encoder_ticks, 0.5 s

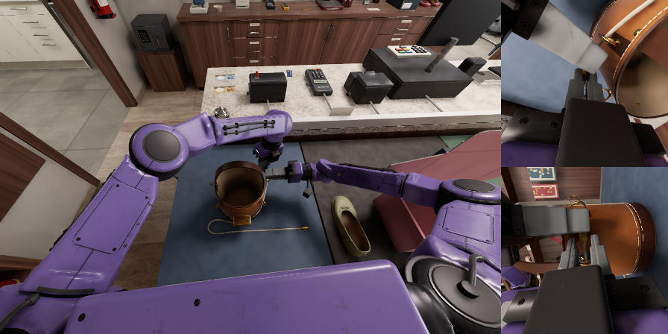R joints 68 62 74 99 20 -51 -35, 462 -113 960, 12 98 -15, 16 -16 -97, 20. L joints 101 -17 58 54 -31 -94 -67, 495 -96 966, -7 16 -98, -38 91 17, 8. Torso joints 826. Base. Head -6 56. Camera 119 -8 1530, 56 -6 -83, -10 -99 0
2826,2755,2894,3176,2270,1471,1647,20,3194,1859,2703,2663,1694,973,1288,8,826,0,0,2048,1980,2684

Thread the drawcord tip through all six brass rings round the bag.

2823,2751,2896,3180,2272,1487,1636,0,3193,1860,2703,2661,1694,972,1286,0,826,0,0,2048,1980,2683
